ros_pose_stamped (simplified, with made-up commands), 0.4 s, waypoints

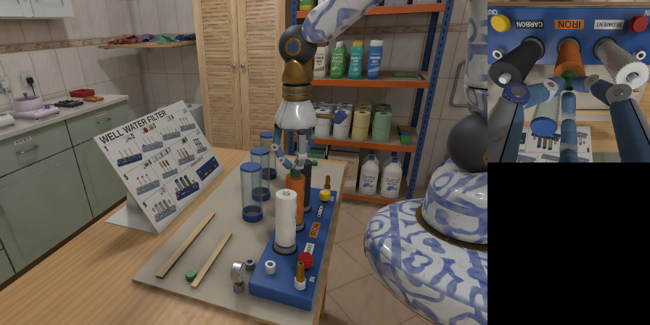R 396 -7 1015, 0 0 -100, 50 87 0, 10, tips 0 -12 146, 11 6 146, -11 6 146. Base. Camera 259 619 1308, 35 -84 -41, -93 -37 -4
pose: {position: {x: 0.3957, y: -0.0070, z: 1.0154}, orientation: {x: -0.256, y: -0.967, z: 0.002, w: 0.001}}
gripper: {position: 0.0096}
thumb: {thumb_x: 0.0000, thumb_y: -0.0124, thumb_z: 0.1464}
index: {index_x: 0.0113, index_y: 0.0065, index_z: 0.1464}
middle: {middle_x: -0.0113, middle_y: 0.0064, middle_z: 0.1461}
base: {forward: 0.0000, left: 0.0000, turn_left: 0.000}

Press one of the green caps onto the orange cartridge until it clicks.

pose: {position: {x: 0.3947, y: -0.0071, z: 1.0112}, orientation: {x: -0.256, y: -0.967, z: 0.002, w: 0.001}}
gripper: {position: 0.0099}
thumb: {thumb_x: 0.0000, thumb_y: -0.0129, thumb_z: 0.1468}
index: {index_x: 0.0112, index_y: 0.0066, index_z: 0.1468}
middle: {middle_x: -0.0121, middle_y: 0.0067, middle_z: 0.1466}
base: {forward: 0.0000, left: 0.0001, turn_left: 0.000}
